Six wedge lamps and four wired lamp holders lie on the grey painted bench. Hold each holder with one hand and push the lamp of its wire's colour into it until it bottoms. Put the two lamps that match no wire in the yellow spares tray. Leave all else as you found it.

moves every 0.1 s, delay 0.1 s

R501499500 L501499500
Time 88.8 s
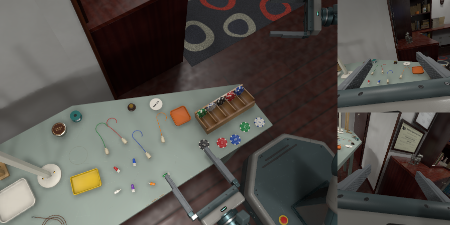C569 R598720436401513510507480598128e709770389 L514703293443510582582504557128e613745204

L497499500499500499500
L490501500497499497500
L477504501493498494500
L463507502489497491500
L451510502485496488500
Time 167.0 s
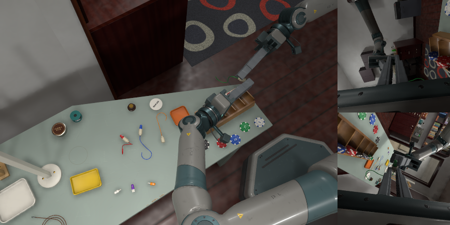C569 R559709364433525430500406466013e682690446 L569710360574513566489599493008e521658242

hold
hold
R501499500500500501510
R501499499500500501509
R501499499
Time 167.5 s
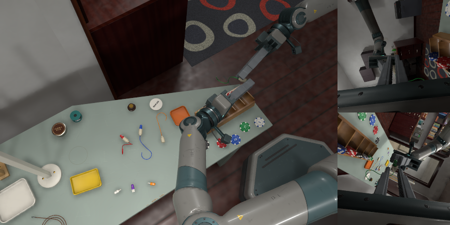C569 R559709364433525430501406466023e682690446 L569710360574513566489599493008e522659241

hold
R502497503
R504495510
R506493516 L498498498500502501500
R507493519 L491497497499505504500
R506494516 L478497494498510509500
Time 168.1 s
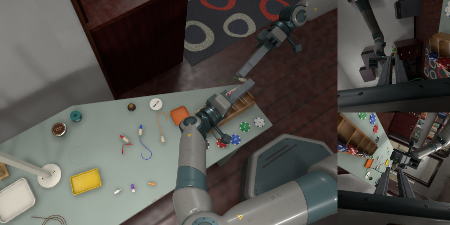C569 R560708366433525430501406466022e683691446 L569710360574513566489599493008e522658242

R504495510 L464495489496515516500
L451495486495520520500
L443493483495523523500e500450549
L439493482494525525500e501455555
L438493482494526526500e502461556
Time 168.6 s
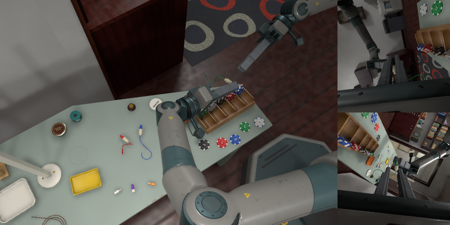C569 R561706370433525430501406466022e686691447 L553708356582533548466594493008e521641254

R502499499 L437493482494526526500
L436494482494526525500
L434495481494526525500
L433498480493526526500
L433499479494526526500
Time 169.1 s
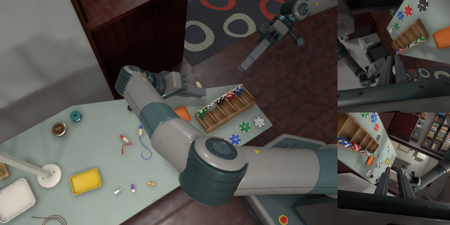C569 R561706370433525430501406466022e686691447 L526706348575564514434575505008e522628276

L432501478494526526500
L431502477494525526500e505496537
L430502477493525526500e504498532
L431505476493525526500
L432508475494526526500
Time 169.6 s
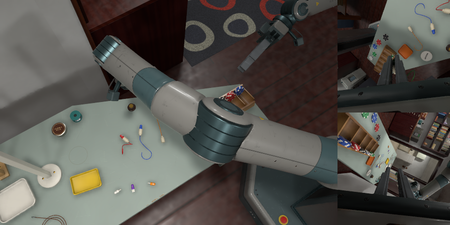C569 R561706370433525430501406466022e686691447 L496707339547587485417549527008e524623292

L433513473494526526500
L434516472494526526500
L437521471494526526500
L441526471494526526500
L448532469494526526500e500498486
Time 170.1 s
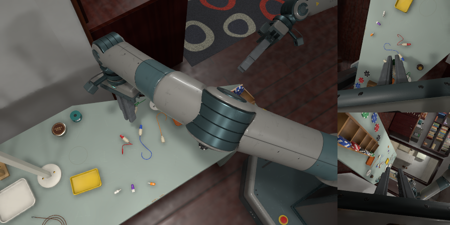C569 R561706370433525430501406466022e686691447 L468713327504594467419523554008e526621295

L455538468495526526500e497503478
L463543470496524523500e492511476
L469548474497520519500e490518484
L473550478498515514500e487525495
L476552481
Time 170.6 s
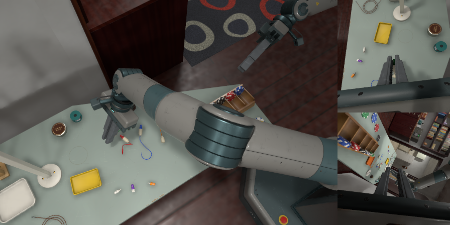C569 R561706370433525430501406466022e686691447 L449729314460585465438503578008e524623287

L480547484
L484539487
L490527490
L494516494
L498508497500501501513
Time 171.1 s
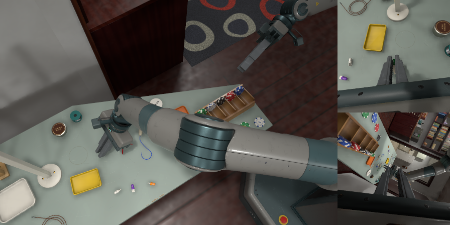C569 R561706370433525430501406466022e686691447 L440748308453582467443500582008e519634288

hold
L501500499500500500500
hold
hold
hold
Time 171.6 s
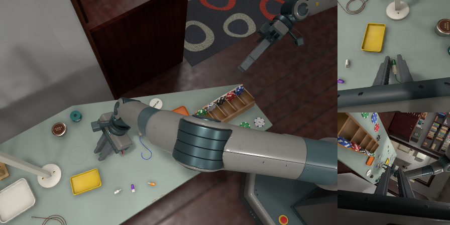C569 R561706370433525430501406466022e686691447 L439750307452582467444500583021e519636288

hold
hold
hold
hold
L503494500
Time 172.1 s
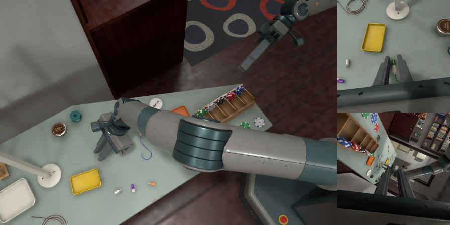C569 R561706370433525430501406466022e686691447 L439750307452582467444500583021e519636288

L503488502500501501500
L501478504500506501500
L498468506501512502500
L493461507501520502500
L490457508501527503509
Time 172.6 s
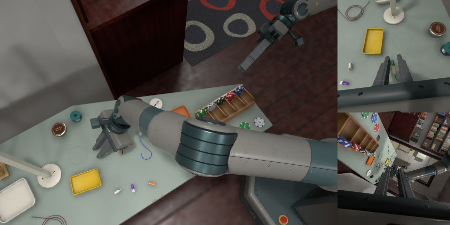C569 R561706370433525430501406466022e686691447 L438743309449581472451499587021e520632285

L496457509501532504500
L507461510501534504500
L523471509502535504500
L536481508502535504500e518488443
L545493506502535504500e517497442
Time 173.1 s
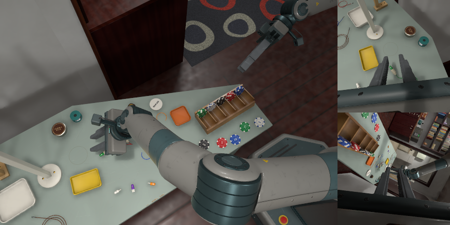C569 R561706370433525430501406466022e686691447 L440728312438578501496496600030e527622265

L550501506502535504500e516504444
L552507506502535504500e516509446
L554509506502535504500e515513450
L554511505501535504500
L555513504501535504500e514521455
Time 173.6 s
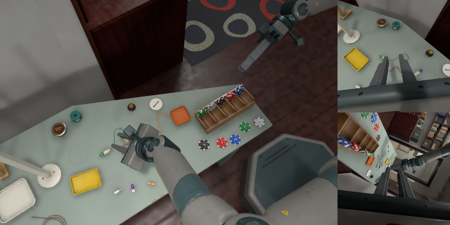C569 R561706370433525430501406466022e686692447 L460729315442574535546495588030e535623239

L555515503501536504500e514524458
L555516503502536504500e512523465
L554516502502536504500e510516475
L554516501502535503500e505508487
L550517502501532503500e499504499
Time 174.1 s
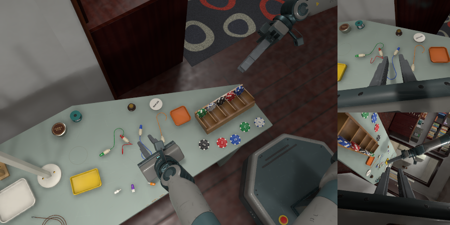C569 R561706370433525430501406466022e686692447 L483736317463570561585498553030e541632222

L542517503501527503500e494501507
L528515504501519502500e491503510
L516513503501511501500e490504510
L508508502e493504507
L504504500500502500500e495502505
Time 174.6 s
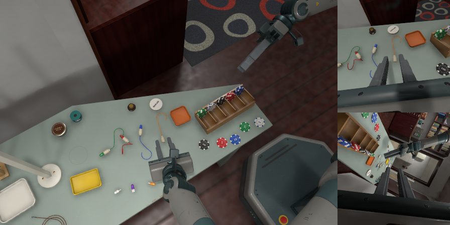C569 R561706370433525430501406466022e686692447 L496743318482568571597500524030e540634222

L502500500
hold
hold
hold
L500504501500500500497
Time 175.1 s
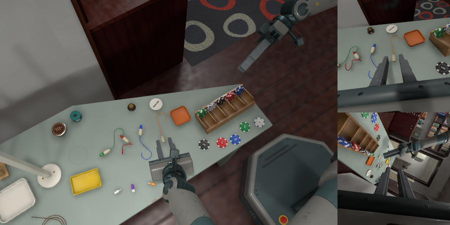C569 R561706370433525430501406466022e686691447 L497743319483568571597500523030e539634223

L500508504500499500500
L499513506
L499515507
L499514506
L500510504
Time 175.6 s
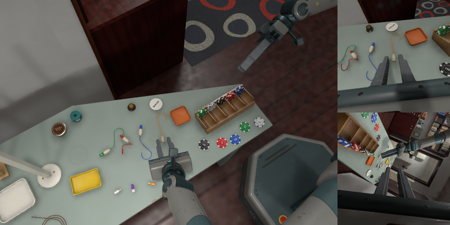C569 R561706370433525430501406466022e686691447 L496748321483568571597500524027e537638223

hold
L501501501
hold
L501499500500500500473
hold
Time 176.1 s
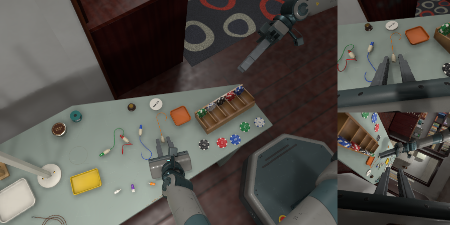C569 R561706370433525430501406466022e686691447 L496750322483568571597500524027e536642223

hold
hold
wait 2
R500494502497501498508 L502495498
R497489505493501496500 L503490497500499500500
R491481509487501493500 L504480498501495497500
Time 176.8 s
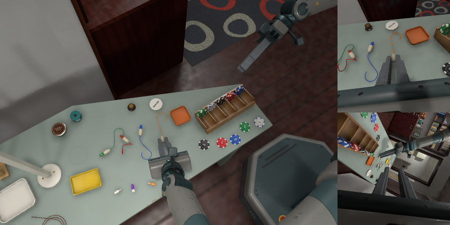C569 R561705371433524430500405468030e686691447 L496750321483568571597500524013e536642223

R484476512481501490500 L505470501501490494500
R475475512476501488500 L507461507502484490500
R467477510473501486500 L509455511502479486500
R460483506472501485500e460514479 L509453516504475483500
R455488503472501485500e456513475 L507452519505474482500
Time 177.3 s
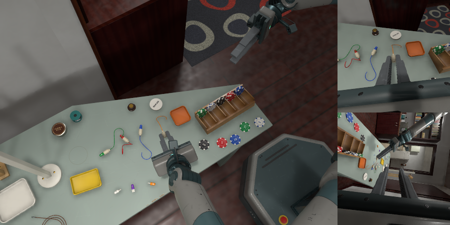C569 R551697375436513425483402497030e679696443 L498736323477569568589487543013e541632222

R453494500472502485500 L505453521507474481500e510479503
R452498498472502485500 L503453523509475481500e507483504
R455499495475502487500 L503455525510475481500e504490502
R458500491479502489500 L504456526510475481500e501499499
R464499486485502492500 L508460526511476480500e498509496
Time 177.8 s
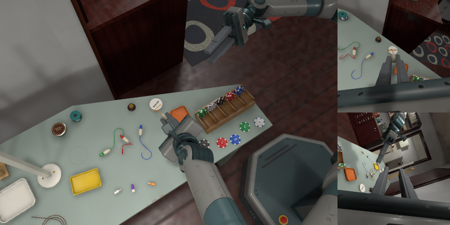C569 R531695375436497423462414534030e661701431 L499717333471569566560460569013e546623223

R471498482491501495500 L513464527513478479500e494518494
R480498483 L518469528514479478500e490525494
R488498487 L521471529515480477500
R494499492 L524474529515481476500
R499499497500501500500 L526477529515482476500
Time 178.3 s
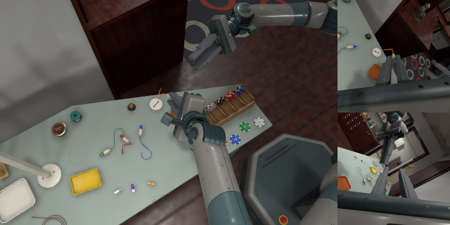C569 R520695368435493424457421544030e649702421 L504703345470566569519433572013e544629220

L527479528515482476500
L527480527515483475500e481537507
L527481526514484476500e481535509
L525482525514485477500
L521485520511488481500
